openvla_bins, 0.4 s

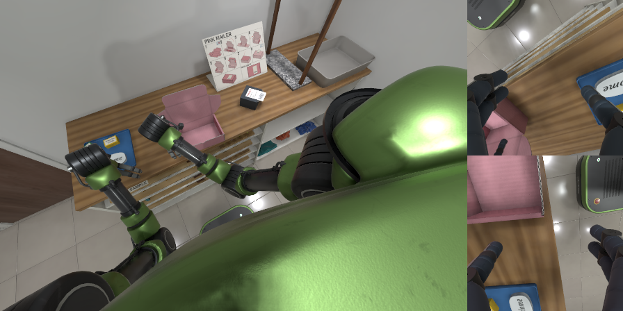R -288 -52 741, 0 43 90, 41 82 -40, 111, tips 0 -65 146, 12 64 147, -12 63 147. L -453 67 657, 8 30 95, -98 -16 13, 94, tips 0 56 146, 12 -55 147, -12 -55 147. Base. Camera 1593, 0 -43 -90

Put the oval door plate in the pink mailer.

127 128 128 128 128 128 226 128 128 128 128 128 128 128 128 128 127 128 128 128 128 128 190 128 128 128 128 128 128 128 128 128 164 210 128
